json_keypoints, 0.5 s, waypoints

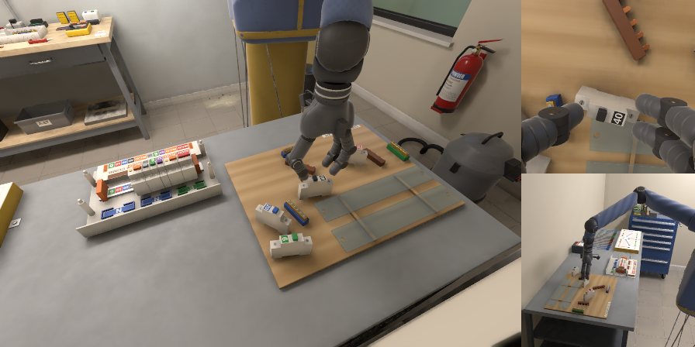R 806 3 956, 1 0 -100, -36 93 0, 50, tips 0 -36 176, 15 36 177, -15 36 177. Base. Camera 1186 -134 1337, -70 1 -71, 5 100 -3
{"arm": {"points": [804.9, 2.4, 1075.5, 818.0, -29.9, 955.5, 793.1, 35.2, 955.5], "thumb": [0.0, -36.0, 175.8], "index": [15.2, 36.2, 177.3], "middle": [-15.2, 36.1, 177.4]}, "base": [0.0, 0.0, 0.000]}

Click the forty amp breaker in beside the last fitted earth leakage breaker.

{"arm": {"points": [805.0, 1.7, 1055.4, 818.5, -31.3, 935.4, 793.0, 35.4, 935.4], "thumb": [0.0, -38.0, 176.8], "index": [15.2, 36.2, 178.3], "middle": [-15.2, 36.1, 178.4]}}
